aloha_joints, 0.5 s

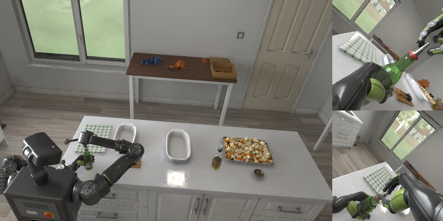R joints 97 36 -74 127 63 -86 67, 429 -45 225, 17 4 -98, 90 39 17, 17, tips 14 30 124, 24 62 125, 6 62 125, -10 42 57, -22 41 51. L joints 58 33 -101 119 138 54 7, 433 -70 76, 26 -96 -8, -97 -26 -2, 17, tips 15 -33 122, 21 -70 124, 5 -60 124, -12 -65 120, -27 -81 109. Torso joints 447. Base. Camera -673 -597 1367, 81 4 -59, 9 -99 6
[1.014, 0.583, -1.765, 2.070, 2.415, 0.939, 0.122, 0.17, 0.015, -0.033, 0.122, 0.021, -0.070, 0.124, 0.005, -0.060, 0.124, -0.012, -0.065, 0.120, -0.027, -0.081, 0.109, 1.702, 0.635, -1.291, 2.222, 1.100, -1.500, 1.161, 0.17, 0.014, 0.030, 0.124, 0.024, 0.062, 0.125, 0.006, 0.062, 0.125, -0.010, 0.042, 0.057, -0.022, 0.041, 0.051, 0.447, 0.000, 0.000, 0.000]

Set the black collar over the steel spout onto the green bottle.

[1.014, 0.583, -1.765, 2.070, 2.418, 0.938, 0.122, 0.02, 0.017, -0.056, 0.114, 0.021, -0.061, 0.123, 0.005, -0.053, 0.122, -0.012, -0.061, 0.119, -0.027, -0.081, 0.109, 1.716, 0.803, -1.197, 2.180, 1.231, -1.464, 0.961, 0.28, 0.014, 0.025, 0.124, 0.024, 0.068, 0.125, 0.006, 0.068, 0.125, -0.010, 0.040, 0.063, -0.021, 0.039, 0.059, 0.447, 0.000, 0.000, 0.000]
